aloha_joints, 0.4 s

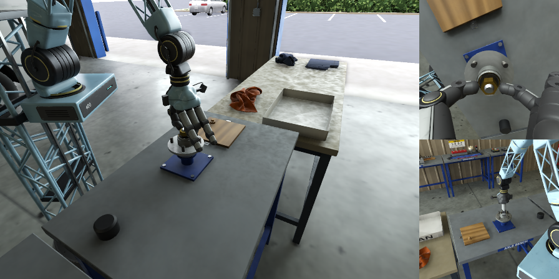R joints 12 23 -7 124 5 33 27, 556 -166 143, 0 0 -100, 64 -77 0, 38, tips 0 -32 158, 30 122 159, 0 30 160, -30 126 156. Torso joints 561. Camera 666 -818 545, -3 83 -55, 100 2 -2
[0.208, 0.407, -0.131, 2.162, 0.087, 0.576, 0.474, 0.25, 0.000, -0.032, 0.158, 0.030, 0.122, 0.159, 0.000, 0.030, 0.160, -0.030, 0.126, 0.156, 0.561]

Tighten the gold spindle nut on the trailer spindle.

[0.400, 0.406, 0.095, 2.164, -0.075, 0.572, -0.211, 0.25, 0.000, -0.032, 0.158, 0.030, 0.126, 0.156, 0.000, 0.030, 0.160, -0.030, 0.125, 0.157, 0.562]
